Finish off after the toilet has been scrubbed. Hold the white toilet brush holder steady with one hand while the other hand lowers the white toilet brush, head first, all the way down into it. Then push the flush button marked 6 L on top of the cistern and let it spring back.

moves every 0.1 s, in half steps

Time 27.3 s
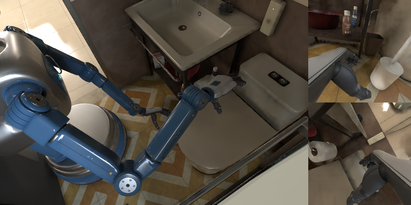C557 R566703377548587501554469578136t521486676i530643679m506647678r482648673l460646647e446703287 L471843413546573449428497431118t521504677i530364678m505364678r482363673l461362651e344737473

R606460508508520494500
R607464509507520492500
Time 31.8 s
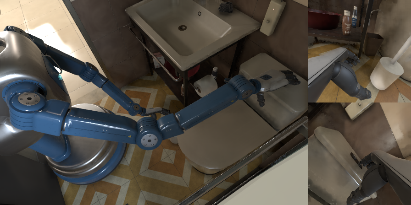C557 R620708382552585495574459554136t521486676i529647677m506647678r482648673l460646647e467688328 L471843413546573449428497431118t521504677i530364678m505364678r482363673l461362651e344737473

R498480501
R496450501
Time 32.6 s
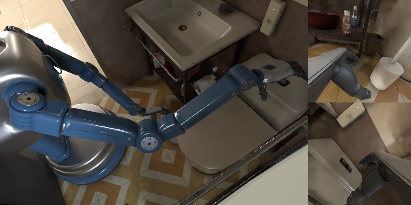C557 R616690379551586495574459554136t521486676i530645678m506647678r482648673l460646647e468685324 L471844413546573449428497431118t521504677i530364678m505364678r482363673l461362651e344737473

hold
hold
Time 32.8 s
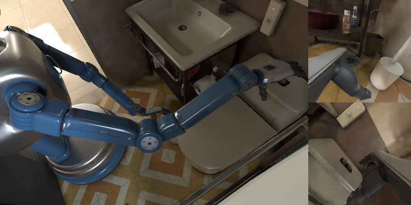C557 R616690379551586494574460554136t521486676i530645678m506647678r482648673l460646647e469685324 L471844413546573449428497431118t521504677i530364678m505364678r482363673l461362651e344737473

R497494500
hold
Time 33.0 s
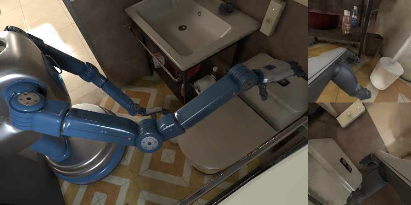C557 R616690379551586494574460554136t521486676i530645678m506647678r482648673l460646647e469685324 L471843413546573449428497431118t521504677i530364678m505364678r482363673l461362651e344737473

hold
hold
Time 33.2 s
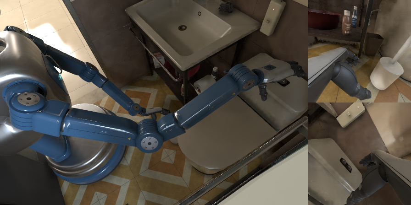C557 R616690379551586494574460554136t521486676i530645678m506647678r482648673l460646647e469685324 L471844413546573449428497431118t521504677i530364678m505364678r482363673l461362651e344737473

hold
hold
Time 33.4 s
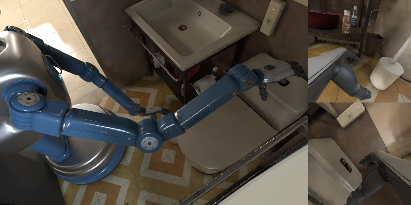C557 R616690379551586494574460554136t521486676i530645678m506647678r482648673l460646647e469685324 L471844413546573449428497431118t521504677i530364678m505364678r482363673l461362651e344737473

hold
hold
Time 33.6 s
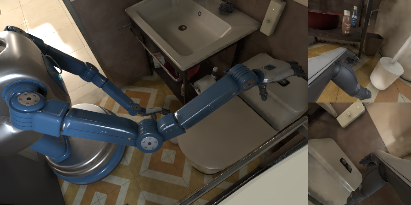C557 R616690379551586494574460554136t521486676i530645678m506647678r482648673l460646647e469685324 L471844413546573449428497431118t521504677i530364678m505364678r482363673l461362651e344737473

hold
hold
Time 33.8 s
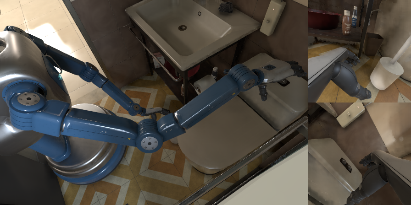C557 R616690379551586494574460554136t521486676i530645678m506647678r482648673l460646647e469685324 L471844413546573449428497431118t521504677i530364678m505364678r482363673l461362651e344737473

done
